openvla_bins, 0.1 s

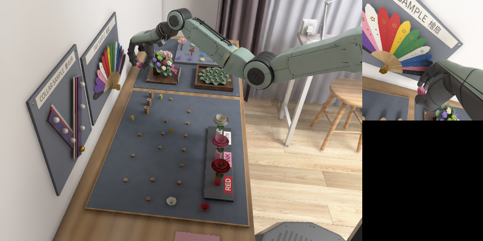R -165 -231 1283, -19 71 67, -88 -43 20, 22, tips 20 34 149, 31 75 150, 8 76 150, -13 50 70. Base. Camera 809, 4 -78 -63

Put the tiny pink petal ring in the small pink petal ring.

128 123 124 128 128 128 16 128 128 128 128 128 128 128 128 128 128 128 128 128 128 128
